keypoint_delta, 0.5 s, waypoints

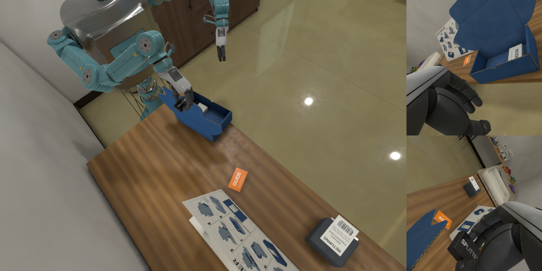R -162 613 465, -15 97 -19, 77 -1 -64, 31, tips 15 21 125, 21 67 125, 4 67 125. L -17 788 871, 0 99 -14, -1 14 99, 24, tips 15 -27 124, 21 -67 126, 4 -66 125. Base. Camera 960, -12 88 46, 99 14 0

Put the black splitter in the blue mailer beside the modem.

R501500500511500490488500509t501513498i500493498m500495498 L500500500500500505499499496t500500499i500500500m500500501 B473554503
